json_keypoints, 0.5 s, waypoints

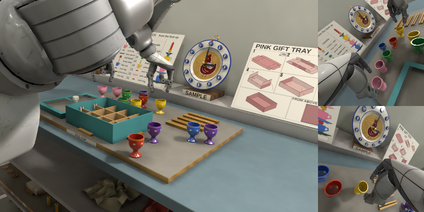R 733 -119 119, -1 -1 -100, 65 -76 0, 29, tips 13 19 134, 16 80 135, 7 47 79, -11 43 70. L 799 187 106, 0 0 -100, -68 73 0, 32, tips 13 -17 134, 16 -84 136, 7 -47 80, -11 -43 71. Camera -190 -458 349, 90 33 -29, 36 -93 7
{"right": {"points": [733.8, -118.4, 238.6, 717.2, -100.8, 118.5, 749.1, -138.0, 118.6], "thumb": [13.4, 18.6, 133.5], "index": [16.5, 80.5, 134.9], "middle": [6.7, 47.1, 79.1], "ring": [-10.8, 43.4, 70.3]}, "left": {"points": [798.9, 186.6, 226.5, 781.1, 205.8, 106.5, 816.7, 167.4, 106.5], "thumb": [13.1, -17.1, 134.2], "index": [16.5, -84.2, 135.7], "middle": [6.8, -47.1, 80.3], "ring": [-10.8, -43.5, 71.4]}}

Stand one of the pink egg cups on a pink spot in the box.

{"right": {"points": [742.2, -121.1, 223.0, 724.6, -102.0, 102.9, 760.5, -140.4, 103.0], "thumb": [12.9, 17.0, 134.0], "index": [16.4, 84.8, 135.4], "middle": [6.4, 47.1, 80.7], "ring": [-10.6, 43.4, 71.9]}, "left": {"points": [798.5, 186.7, 223.5, 780.7, 205.8, 103.5, 816.0, 167.6, 103.5], "thumb": [12.9, -17.0, 134.2], "index": [16.0, -84.5, 135.8], "middle": [6.5, -46.9, 80.1], "ring": [-10.8, -43.5, 71.7]}}
